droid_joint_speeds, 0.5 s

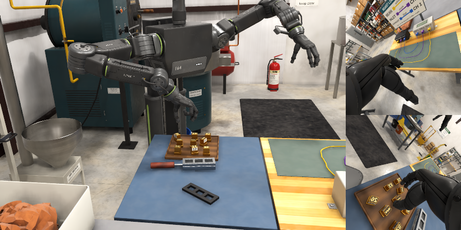R joints 107 78 -127 137 87 -37 -17, 347 -186 114, 0 0 -100, 34 94 0, 44, tips 13 11 105, 20 68 106, 5 68 105, -8 33 56, -18 33 50. L joints -26 117 32 117 86 -55 49, 502 306 289, 0 0 -100, -100 0 0, 81, tips 13 10 103, 18 -89 104, 3 -89 105, -11 -90 102, -24 -88 86. Torso joints 710. Base. Camera 1324 -850 598, -79 49 -37, 54 84 -4

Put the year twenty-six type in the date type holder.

[-0.36, 0.07, 0.14, -0.02, 0.10, -0.02, -0.54, 0.45, 0.000, 0.000, 0.000, 0.000, 0.000, 0.000, 0.000, 0.000, 0.000, 0.000, 0.000, 0.000, 0.000, 0.000, 0.000, -0.02, -0.01, 0.01, 0.00, -0.01, 0.00, 0.00, 0.00, 0.000, 0.000, 0.000, 0.000, 0.000, 0.000, 0.000, 0.000, 0.000, 0.000, 0.000, 0.000, 0.000, 0.000, 0.000, 0.003, 0.000, 0.000, 0.000]
